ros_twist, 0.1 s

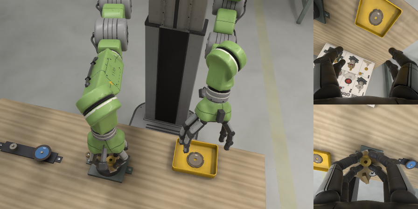R 625 -44 159, 0 0 -100, 31 -95 0, 12, tips 18 -14 147, 18 14 147, -18 14 147, -18 -14 147. L 522 208 195, 38 1 -93, -41 90 -15, 109, tips 19 62 147, 18 -62 147, -18 -62 147, -18 62 147. Base. Camera 941 148 859, -61 -13 -78, -25 97 3

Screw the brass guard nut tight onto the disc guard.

right_twist: {linear: {x: 0.009, y: 0.002, z: 0.001}, angular: {x: -0.02, y: 0.01, z: 0.43}}
right_gripper: {position: 0.012}
right_thumb: {thumb_x: 0.000, thumb_y: 0.000, thumb_z: 0.000}
right_index: {index_x: 0.000, index_y: 0.000, index_z: 0.000}
right_middle: {middle_x: 0.000, middle_y: 0.000, middle_z: 0.000}
right_ring: {ring_x: 0.000, ring_y: 0.000, ring_z: 0.000}
left_twist: {linear: {x: 0.000, y: 0.000, z: 0.000}, angular: {x: 0.00, y: 0.00, z: 0.00}}
left_gripper: {position: 0.109}
left_thumb: {thumb_x: 0.000, thumb_y: 0.000, thumb_z: 0.000}
left_index: {index_x: 0.000, index_y: 0.000, index_z: 0.000}
left_middle: {middle_x: 0.000, middle_y: 0.000, middle_z: 0.000}
left_ring: {ring_x: 0.000, ring_y: 0.000, ring_z: 0.000}
cmd_vel: {linear: {x: 0.000, y: 0.000}, angular: {z: 0.00}}
